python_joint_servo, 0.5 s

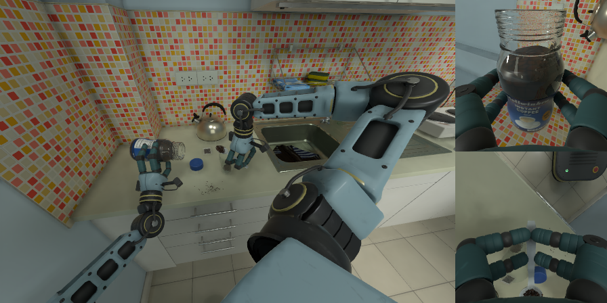R joints 37 122 -39 126 -68 78 105, 307 -435 125, -1 0 -100, 2 100 0, 0, tips 19 -8 108, 19 8 107, -19 11 109, -19 -11 108. L joints 61 -5 -91 70 -76 -44 142, 533 -255 192, 62 -67 41, 17 -39 -90, 71, tips 19 43 131, 19 -44 131, -19 -40 131, -19 39 131. Torso joints 698. Camera 104 -73 511, 46 -64 -62, -81 -59 0
right.servo_j([0.642, 2.128, -0.683, 2.201, -1.186, 1.356, 1.829])
right.gripper.move(0.000)
right.move_thumb(0.019, -0.008, 0.108)
right.move_index(0.019, 0.008, 0.107)
right.move_middle(-0.019, 0.011, 0.109)
right.move_ring(-0.019, -0.011, 0.108)
left.servo_j([1.070, -0.093, -1.591, 1.226, -1.322, -0.765, 2.470])
left.gripper.move(0.071)
left.move_thumb(0.019, 0.043, 0.131)
left.move_index(0.019, -0.044, 0.131)
left.move_middle(-0.019, -0.040, 0.131)
left.move_ring(-0.019, 0.039, 0.131)
torso.move(0.698)

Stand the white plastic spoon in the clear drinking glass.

right.servo_j([0.593, 2.117, -0.735, 2.164, -1.200, 1.282, 2.011])
right.move_index(0.019, 0.008, 0.106)
right.move_middle(-0.019, 0.008, 0.107)
right.move_ring(-0.019, -0.007, 0.105)
left.gripper.move(0.056)
left.move_thumb(0.019, 0.003, 0.120)
left.move_index(0.019, 0.015, 0.107)
left.move_middle(-0.019, 0.016, 0.105)
left.move_ring(-0.019, -0.016, 0.105)
